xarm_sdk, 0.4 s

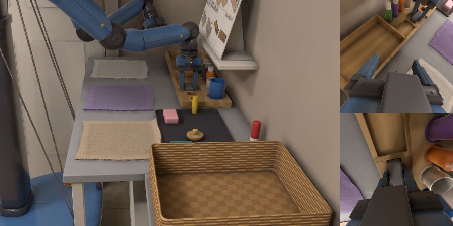R 603 32 33, 4 0 -100, 100 1 4, 42. L 521 323 126, 36 -56 -74, -84 -54 0, 94. Base. Camera 361 -1495 624, 10 90 -42, 99 -9 4
right.set_servo_cartesian([603.5, 31.5, 33.1, 177.6, 0.1, 90.7])
right.set_gripper_position(382)
left.set_servo_cartesian([520.9, 323.2, 126.1, -179.7, -41.9, -57.7])
left.set_gripper_position(850)
base.move(0.0, 0.0, 0.0)

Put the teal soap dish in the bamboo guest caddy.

right.set_servo_cartesian([598.7, 25.0, 51.7, 176.6, -0.3, 90.6])
right.set_gripper_position(355)
left.set_servo_cartesian([520.9, 323.2, 126.2, -179.7, -41.9, -57.7])
base.move(-0.2, 0.1, 0.0)
